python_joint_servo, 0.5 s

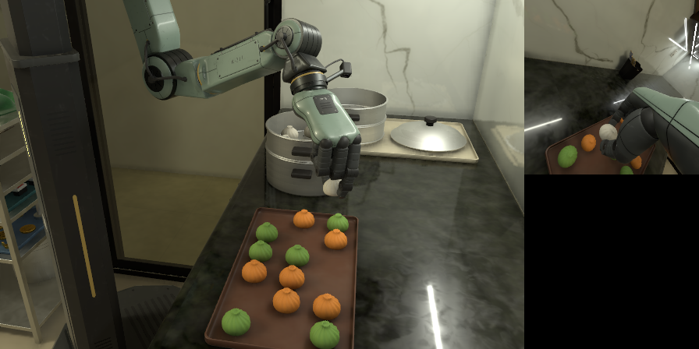R joints 66 12 103 -21 -81 31, 258 -541 946, -1 -4 -100, -17 -98 4, 16, tips 20 32 149, 20 81 150, 8 54 78, -14 50 69. Torso joints 740. Base. Camera -247 -1131 1336, 46 77 -44, 86 -52 0
arm.servo_j([1.153, 0.204, 1.794, -0.363, -1.412, 0.538])
arm.gripper.move(0.016)
arm.move_thumb(0.020, 0.032, 0.149)
arm.move_index(0.020, 0.081, 0.150)
arm.move_middle(0.008, 0.054, 0.078)
arm.move_ring(-0.014, 0.050, 0.069)
torso.move(0.740)
base.move(0.000, 0.000, 0.000)

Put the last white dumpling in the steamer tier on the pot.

arm.servo_j([0.883, 0.151, 1.976, -0.509, -1.648, 0.725])
arm.gripper.move(0.001)
arm.move_thumb(0.021, 0.039, 0.147)
arm.move_index(0.021, 0.074, 0.148)
arm.move_ring(-0.014, 0.051, 0.069)
